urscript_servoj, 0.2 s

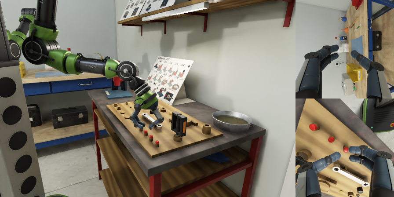R joints 80 -25 109 -11 -45 -163, 117 -502 893, 0 -1 -100, 3 100 -1, 18, tips 0 -18 129, 12 17 131, -12 17 131. L joints 20 8 124 0 -99 0, 610 413 1241, 90 33 -30, -29 -10 -95, 30, tips 0 24 145, 12 -23 146, -12 -23 146. Torso joints 802. Base. Camera -504 -705 1223, 91 29 -30, 31 -95 1
servoj([1.3916, -0.4363, 1.9035, -0.1909, -0.7822, -2.8435]) # right
rq_move(219) # right
set_thumb([0.000, -0.018, 0.129]) # right
set_index([0.012, 0.017, 0.131]) # right
set_middle([-0.012, 0.017, 0.131]) # right
servoj([0.3468, 0.1404, 2.1557, -0.0039, -1.7313, -0.0019]) # left
rq_move(195) # left
set_thumb([0.000, 0.024, 0.145]) # left
set_index([0.012, -0.023, 0.146]) # left
set_middle([-0.012, -0.023, 0.146]) # left
set_torso([0.802])
set_base([0.000, 0.000, 0.0000])

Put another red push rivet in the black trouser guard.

servoj([1.3923, -0.4280, 1.8802, -0.1862, -0.7743, -2.8545]) # right
rq_move(194) # left
set_base([0.000, 0.000, -0.0001])
